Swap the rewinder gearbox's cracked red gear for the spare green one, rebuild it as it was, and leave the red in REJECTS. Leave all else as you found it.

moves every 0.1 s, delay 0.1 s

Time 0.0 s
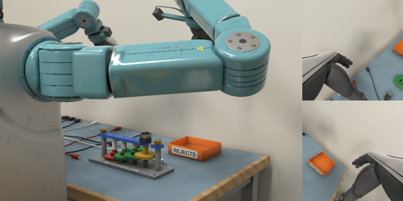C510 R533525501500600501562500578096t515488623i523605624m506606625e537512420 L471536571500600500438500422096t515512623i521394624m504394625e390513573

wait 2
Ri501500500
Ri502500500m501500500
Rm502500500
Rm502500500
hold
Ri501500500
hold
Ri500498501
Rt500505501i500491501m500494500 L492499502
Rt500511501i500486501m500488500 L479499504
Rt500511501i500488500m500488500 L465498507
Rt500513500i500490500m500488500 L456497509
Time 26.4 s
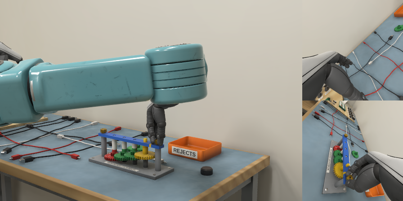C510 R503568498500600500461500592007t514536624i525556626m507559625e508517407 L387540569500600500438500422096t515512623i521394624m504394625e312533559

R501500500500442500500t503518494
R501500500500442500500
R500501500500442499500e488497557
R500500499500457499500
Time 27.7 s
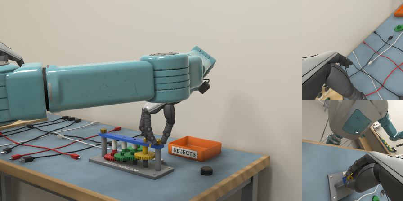C510 R503568499499600500400499497009t514533625i525557625m507559625e505521438 L387541569500600500438500422096t515512623i521394624m504394625e312533559

R501500499500527500500t500498500i500502500m500502500e508498472
R501500499500546500500t501494500i500508500m500506500
R500500499501556500500i500509500m500507500
R500499500501557500500t501497500i499508500m500507500e504494444
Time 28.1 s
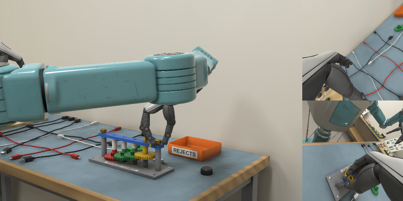C510 R503568498501600499405501532016t514531625i525560626m507563625e508520427 L387541569500600500438500422096t515512623i521394624m504394625e312533559

R499499500502555501500i498503500
R501499502502553501500m500503501
R503498505502550500500
R502499505502546501500i498501500m499499500e497489482
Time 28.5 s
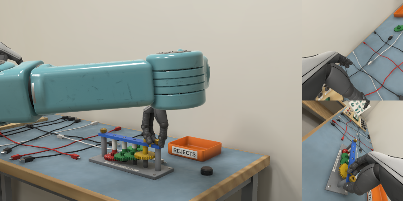C510 R502568497500600499455501589025t515528625i525565625m507570625e508518407 L387540568500600500438500422096t515512623i521394624m504394625e312533559

R498499501501543501500i500499500m500496500e498490489
R498499499501543501500m500495500
R500500500500544500500
R500499501500548500500
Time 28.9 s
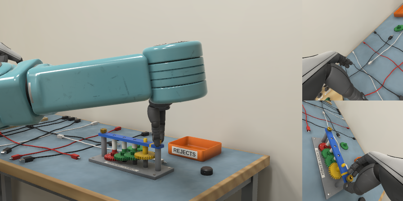C510 R503568498500600499518501598024t515528625i524566625m507568626e508514403 L387541569500600500438500422096t515512623i521394624m504394625e312534559

R499500501501553501500
R500500502501557500500
R501500502500558500500e496489553
R500500501500558500500
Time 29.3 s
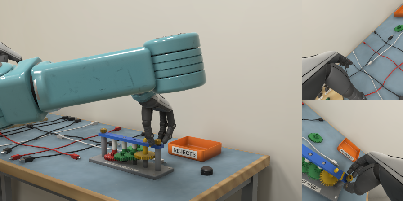C510 R503568498500600500580500560023t515528625i524566625m507566626e508511414 L387540569500600500438500422096t515512623i521394624m504394625e312534559

R499501500500558500500t500501500i500499500m500499500e489494554
R500502500499558501500t500506500i500495500m500494500e484487551
R500502501499557501500i500495500e478477548
R500500501499557500500t500506500i500495500m500494500e474474544
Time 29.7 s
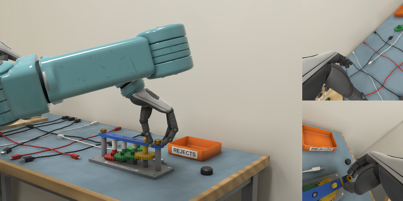C510 R503568498500600500598501482020t515529625i524564626m507564626e504507436 L387540569500600500438500422096t515512623i521394624m504394625e312533559

R501500500500558500500t501501500i500494500m500494500e475482538 Le498498499
R501500500500543500500i500494500m500494500e482492526
Ri500500499m500496499
R500500500500489500500t502511497i499497499m500497498
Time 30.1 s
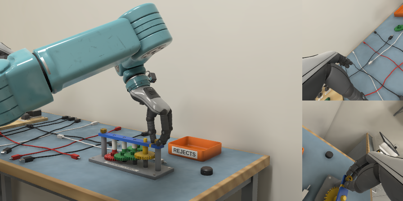C510 R503568498500600500559500419012t514531625i524558626m507557626e494500451 L387541569500600500438500422096t515512623i521394624m504394625e312533559

R499500500500462500500t503519494i499495497m499494496e506489481
R499500500500447500500t503524492i498491497m499492495
R500500500500443500500t502521493m499491496
R500499499501442500500t500520493i498491497
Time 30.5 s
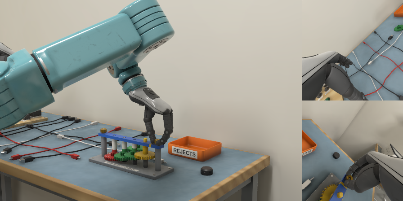C510 R503568499500600500586500449008t516534624i524558625m506556625e496496445 L387541569500600500438500422096t515512623i521394624m504394625e312533559

R500499499501442500500
R500499499500442499500t499519493i498490496e515507448
R500499500500442499500
R499499499500443500500e512523446
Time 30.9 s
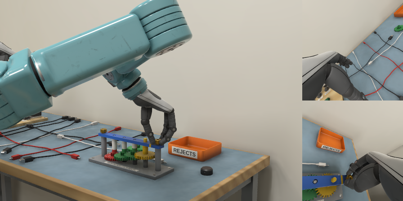C510 R503568498500600500596500529007t516535624i524559625m506556625e503497425 L387541569500600500438500422096t515512623i521394624m504394625e312533559

R500499499501446500500
R500499499501449500500
R500499499500454500500
R500499500500459500500t498517493m500490494
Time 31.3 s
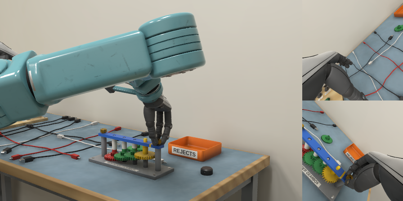C510 R503568498500600500547500588007t516536624i524559625m506557626e506506406 L387541569500600500438500422096t515512623i521394624m504394625e312533559

R500499500500461500500
R501499500500460500500e504521501 Le500499500
R501499500500459501500e506529508
R501499499500455501500
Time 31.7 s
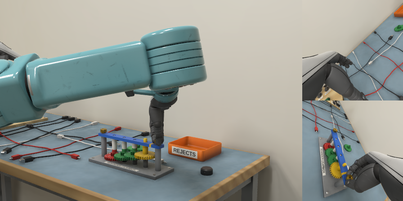C510 R503568498501600499490501599007t514536624i524559625m506558625e507511404 L387541569500600500438500422096t515512623i521394624m504394625e312533559

R501500500500449500500
R500500500500445500500
R500500500500443500500
R500500500500443499500
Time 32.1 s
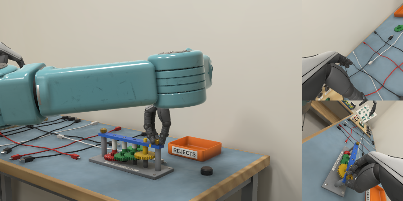C510 R503568498500600500428500569007t514536624i524559625m506558625e509519415 L387540569500600500438500422096t515512623i521394624m504394625e312533559

R500500499500443499500
R500500499500457499500e489499544
R500500499499479500500
hold
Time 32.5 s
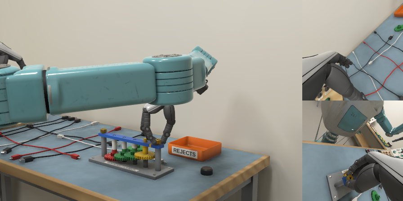C510 R503568499499600501400499501007t513535624i524558625m506558625e506521436 L387541569500600500438500422096t515512623i521394624m504394625e312533559

hold
R500499499500500499500
hold
hold
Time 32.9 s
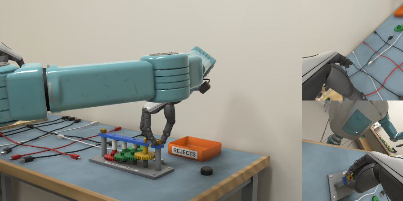C510 R503568499499600500400499495007t513535624i524557625m506558625e505520438 L387541569500600500438500422096t515512623i521394624m504394625e312533559

R500500499499501500500t501513496i499494498m500493497
R500500499500502500500t500504499i500498499m500498499
R500500499500503500500t500499500i500501500m500501500
R501500499500506500500t500499500i500502500m500501500
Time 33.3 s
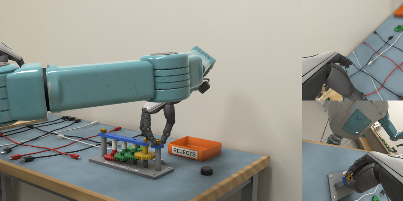C510 R503568499500600500400500497008t513534624i524557625m506558625e505520438 L387541569500600500438500422096t515512623i521394624m504394625e312533559

R501500499500525500500t500499500i500502500m500502500
R501500499500545500500t500498500i500503500m500502500e511498454
R501499499500555500500t501495500i499505500m500505500
R500499499501557500500t502495500i499506500m500505499
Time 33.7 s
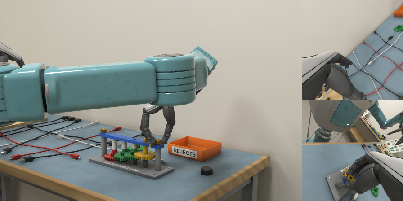C510 R503568498500600500405500530013t512532624i525560625m506562626e508520428 L387541569500600500438500422096t515512623i521394624m504394625e312533559

R500499500501556500500i499504500m500504499e501494449
R499499500502554501500m500502500
R498499500502550501500t501500500
R498499500502546501500m500499500
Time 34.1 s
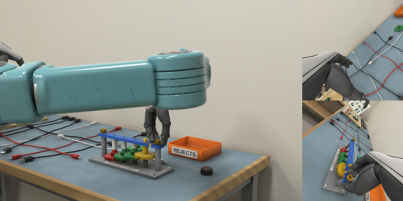C510 R503568498501600499455501589023t514528624i523566625m506567625e509518408 L387540569500600500438500422096t515512623i521394624m504394625e312533559

R499499500501544501500m500499500e497488490
R499500500500544501500 Le501501500
R499499500500544501500
R500500501501548501500
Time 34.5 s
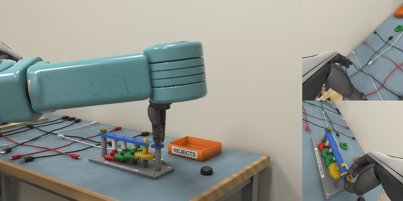C510 R503568498500600499518501598023t515528624i523566625m506566625e507514403 L387540569500600500438500422096t515512623i521394624m504394625e311532559

R501499502501553500500
R500500501500556500500
R500500502500557500500e497489551
R500500502500558500500
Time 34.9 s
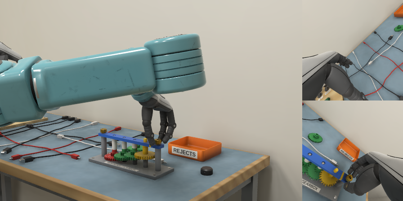C510 R503568498499600500579501561023t515528624i523566625m506566625e508512414 L387540569500600500438500422096t515512623i521394624m504394625e312533559

R500500501500558500500i500501500
R500501500499558501500t500504500i500497500m500495500e484490553
R500502500499558501500e478476548
R500500500499558500500t500504500m500495500e474470545
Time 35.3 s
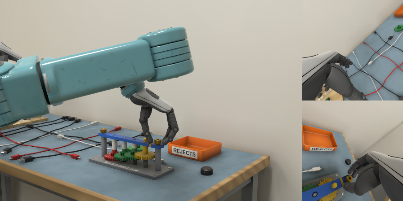C510 R503568498499600500598501482021t515529624i523566625m506565625e504508436 L387540569500600500438500422096t515512623i521394624m504394625e312533559

R501499500500558499500t500504500i500497500m500495500
R501499501500543499500t500504500i500497500m500495500
Rt500499500i500497500m500495500
R500500500500488500500i500496501m500500499
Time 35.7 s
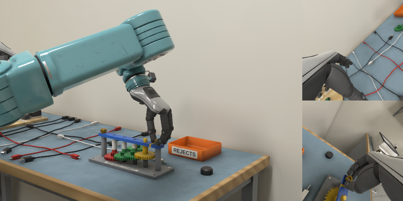C510 R503568499500600500559500419013t514532625i523561625m506559625e496503450 L387541569500600500438500422096t515512623i521394624m504394625e312533559

R500500500500462500500
R500500500500447500500i500495500m500501500e512490469
R499500499500443500500t501505499i500497499m500498500
R499499499500443500500t502513496i499495497m500494498e514494457
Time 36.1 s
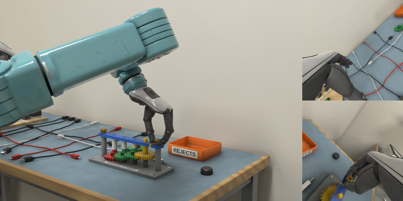C510 R503568499500600500586500450013t515531624i524558626m506559625e499501444 L387541569500600500438500422096t515512623i521394624m504394625e312533559

R499499500500443500500t502519494i498492496m499490496
R499499500500442500500t502519494i498489496m499491496e513505448
R499499499500442500500t501517494i498489496
R499499499500444500500t500516494e508514446
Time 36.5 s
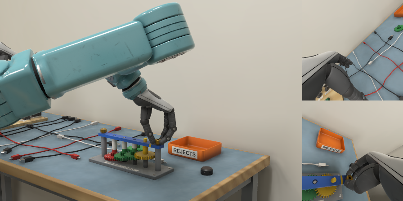C510 R503568498500600500595500530008t516535624i524558625m506556625e504501425 L387540569500600500438500422096t515512623i521394624m504394625e312533559

R499499499500446500500
R499499499500450500500t499515495
R500499499500454500500e500509476
R500500499500458501500
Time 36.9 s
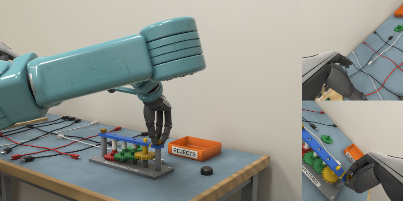C510 R503568498501600500547500588007t517536623i524559626m506557625e507507406 L387541569500600500438500422096t515512623i521394624m504394625e312533559

R500500500500460501500
R500500500500460500500e504517504 Le500500500
R500499500499459500500e505524509
R500500499499454500500
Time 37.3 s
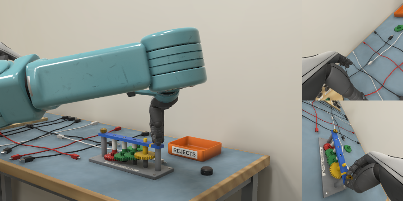C510 R503568498501600500489500599007t516535624i524559625m506557625e507511403 L387541569500600500438500422096t515512623i521394624m504394625e312533559

R500500499499449500500t498515495
R500500499499445500500
R500500499499443500500
R500501500499442500500
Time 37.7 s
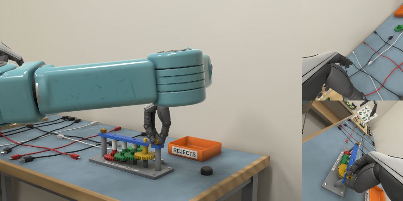C510 R503568498501600501427500568007t515536624i524559625m506557625e509518415 L387541569500600500438500422096t515512623i521394624m504394625e312533559

R500501499499443500500m500490495e489502559
R500500499499459500500
R500500499499481500500
hold
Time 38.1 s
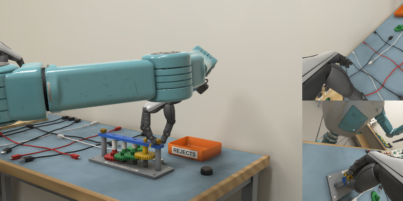C510 R503568499499600501400499500007t514535624i524558625m506557625e505520436 L387541569500600500438500422096t515512623i521394624m504394625e312533559

hold
hold
R500500500500500500500
hold
hold
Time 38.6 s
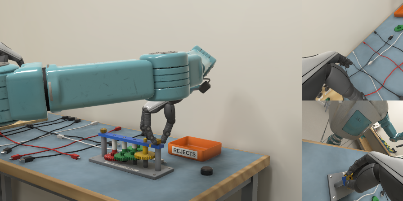C510 R503568499499600501400499495007t514535624i524558625m506557625e505520438 L387541569500600500438500422096t515512623i521394624m504394625e312533559

hold
R500500499500501499500t500512496i498493498m500493497
R501500499500502499500t500504499i499498499m500498499
R501500499499503499500t500499500i500501500m500501500
R501500499500507500500t500499500i500501500m500501500
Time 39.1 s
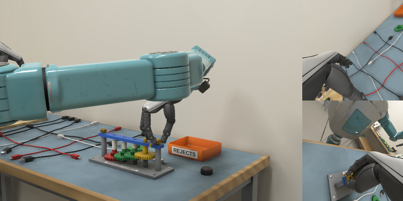C510 R503567499500600500400500497009t514534624i524559625m506558625e505520438 L387541569500600500438500422096t515512623i521394624m504394625e312533559

R501501499500525500500t500498500i500501500m500501500
R501501499500544500500t500498500i500502500m500501500e511500456
R501500499501555500500t500494500i500506500m500506500
R500499499501558501500t501496500i500506499m500506499e505493442
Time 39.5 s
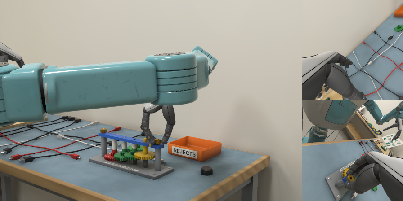C510 R503568498501600499408501539015t514532624i524561626m506562626e508520428 L387541569500600500438500422096t515512623i521394624m504394625e312533559

R500499499501556501500t501497500i500504500m500505499
R499498500501553501500m500502500
R498499501502549501500m500499500
R498499501502545501500
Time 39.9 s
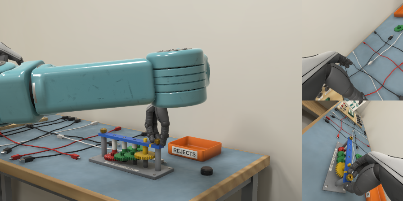C510 R503568498500600499463501593023t515528624i524566625m506567625e508517408 L387540569500600500438500422096t515512623i521394624m504394625e312533559

R498499500501543501500
R499499500500543501500
R500500500500544500500
R500500501501547500500 L500500500
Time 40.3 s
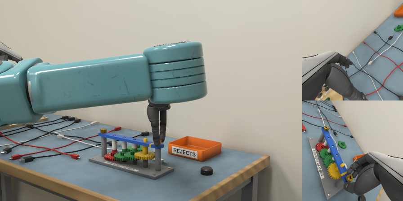C510 R503568498500600499524501597023t515528624i524566626m506566625e508515402 L387541569500600500438500422096t515512623i521394624m504394625e312533559

R500499502501552500500e501490530
R500499502501556501500
R500499501500558500500e496486552
R500501501500558500500
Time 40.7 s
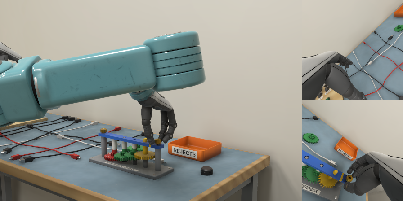C510 R503568498499600500584500554023t515528624i524566626m506566625e508511413 L387540569500600500438500422096t515512623i521394624m504394625e312533559

R500500501500558500500
R500501500499558501500t500505500i500494500m500496500e485489551
R500502500499558501500e478476549
R500500501499558500500i500494500m500496500e474474545
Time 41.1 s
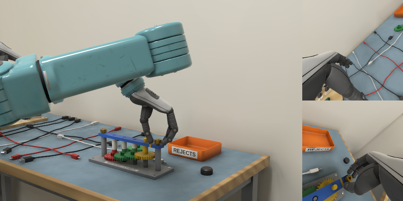C510 R503568498499600500597501474018t515530624i524563626m506564625e504508435 L387541569500600500438500422096t515512623i521394624m504394625e312533559

R501499501500558500500t500499500i500494500m500495500e478487537
R501499500500545500500i500494500
Ri499494500m500495500
R500500500500492500500i499499499m500495500
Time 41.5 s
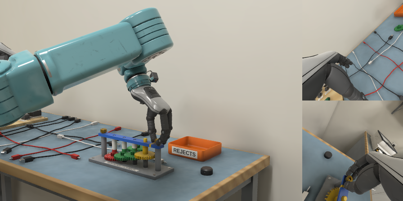C510 R503568499500600500557500418013t514530624i525557626m506559625e495502450 L387541569500600500438500422096t515512623i521394624m504394625e312533559

R499500500500465500500t501505499i499497499m500499499
R499500500500448500500t501513497i499494498m500497498
R499499500500443500500t502519494i498489496m500494496
R499499500500442500500t502518494i497488495m500492496e514494458
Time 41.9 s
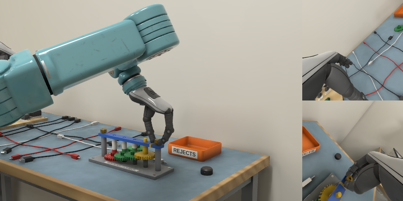C510 R503568499500600500590500457009t515533624i524556626m506557625e498500445 L387541569500600500438500422096t515512623i521394624m504394625e312533559

R499499499501442500500t501518494i497487495m500491496
R499499499501443500500e514504446
R499499499500443500500
R499499499500444500500
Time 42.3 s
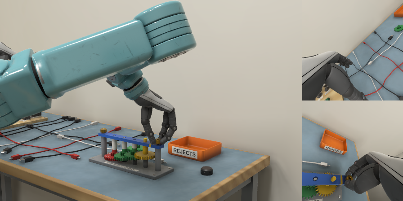C510 R503568499500600500593500538007t515534624i525556626m507557625e504500425 L387540569500600500438500422096t515512623i521394624m504394625e312533559

R499499499500446500500e504513455
R499499499500449500500
R499499498500454500500
R500500498500457500500
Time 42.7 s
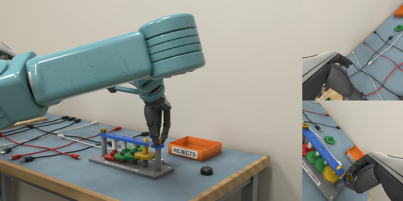C510 R503568499500600499541500591007t515534624i525556626m507557625e506505407 L387541569500600500438500422096t515512623i521394624m504394625e312533559

R501500499500459501500
R501499499500460501500e504520501 Le501500500
R501499499500460501500e505526508
R501500499499456500500t503516495i496487495m499489495e506528519
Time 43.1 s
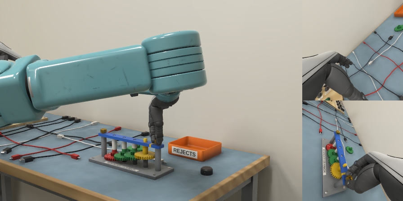C510 R503568499501600500482500598007t515535624i525556626m507558625e507511404 L387541569500600500438500422096t515512623i521394624m504394625e312533559

R501500499499450500500
R501501499499446501500
R501500499499443501500e498504551
R501500499499442500500
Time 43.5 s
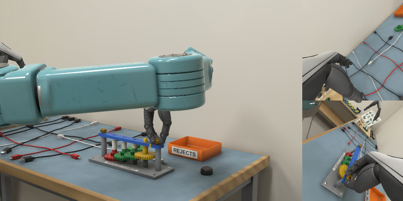C510 R503568499501600501421500562007t516535624i525556626m507557625e509520415 L387541569500600500438500422096t515512623i521394624m504394625e312534559

R501501499498443500500
R501501499498457501500
R501500499498479501500
hold
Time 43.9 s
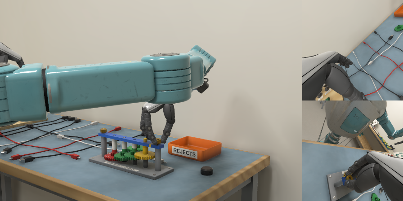C510 R503567499500600501400500497007t516534624i525556626m507557625e506521436 L387541569500600500438500422096t515512623i521394624m504394625e312533559

hold
hold
R500500500500500500500
hold
hold
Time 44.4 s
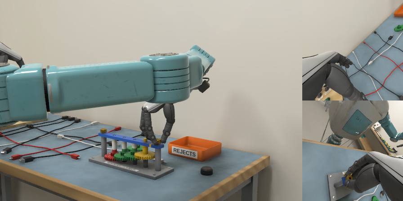C510 R503567499500600501400500495007t516534624i525556626m507557625e505521438 L387541569500600500438500422096t515512623i521394624m504394625e312533559

Rt502517494m499491496
R500500500500500500500
hold
hold
hold
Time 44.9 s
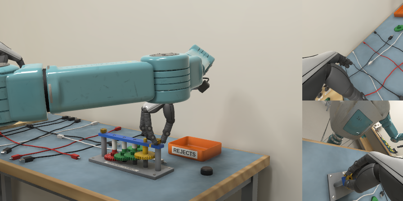C510 R503567499500600502400500494007t516534624i525556626m507557625e505521437 L387541569500600500438500422096t515512623i521394624m504394625e312533559

R500500500500500500500
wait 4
R501500499499502500500t501509497i498493497m499496498
R502500499498503500500t501500500i500499500m500499500
R502501499499503500500t500499500i500501500m500501500
R502501499500506500500t500498500i500502500m501501500
